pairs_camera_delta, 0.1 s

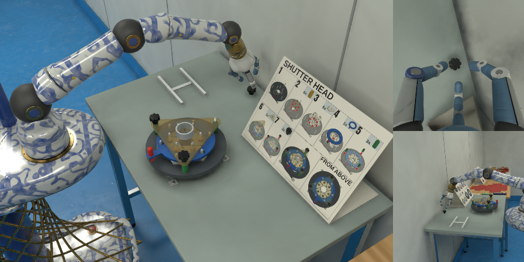R 194 -193 1524, 35 47 81, 91 1 -41, 48, tips 0 -32 147, 27 16 146, -28 16 146. Base. Camera 994, -4 -72 -69

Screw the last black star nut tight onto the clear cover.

position x=+1 y=+3 z=+3 grip=+1 thumb thumb_x=+0 thumb_y=+1 thumb_z=+0 index index_x=+0 index_y=+1 index_z=+0 middle middle_x=+0 middle_y=+0 middle_z=+0 | base forward=+0 left=+0 turn_left=+0.0
